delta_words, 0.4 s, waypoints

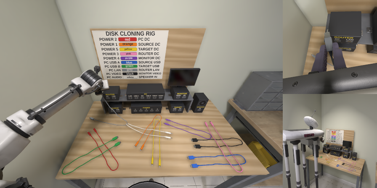R -248 375 526, -20 70 68, 96 -1 29, 14. Base. Camera 678, 0 61 79, 100 0 0

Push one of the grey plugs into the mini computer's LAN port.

R right 76 up 142 near 29 tipaway 4 cw 9 tipleft 1 close 14 B500500500
